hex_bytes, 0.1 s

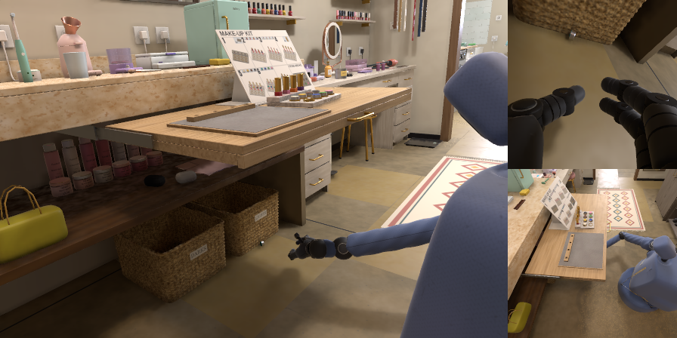R 147 883 1478, -24 47 85, 79 -41 45, 20, tips 0 -21 177, 15 21 178, -15 21 178. Base. Camera 987, -2 31 95, 100 7 0

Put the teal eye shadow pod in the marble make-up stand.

7F97FD805800800800DF280080080080080080080080080092778B83E
